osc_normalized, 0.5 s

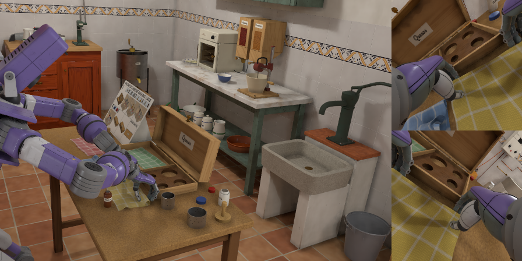R 545 -200 22, 3 0 -100, 100 0 3, 29, tips 15 25 124, 21 69 125, 4 69 125, -13 69 122. L 545 -23 22, 3 0 -100, -100 0 -3, 29, tips 15 -25 124, 21 -68 125, 4 -70 126, -12 -68 122. Base. Camera -39 -1528 877, 48 80 -35, 87 -49 8

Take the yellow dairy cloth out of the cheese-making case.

[-0.007, -0.002, -0.014, 0.002, -0.096, 0.000, 0.40, 0.000, 0.000, 0.000, 0.000, 0.000, 0.000, 0.000, 0.000, 0.000, 0.000, 0.000, 0.000, -0.004, -0.001, -0.010, 0.000, -0.117, 0.003, 0.40, 0.000, 0.000, 0.000, 0.000, 0.000, 0.000, -0.003, 0.015, -0.002, 0.000, 0.000, 0.000, 0.000, 0.000, 0.000]
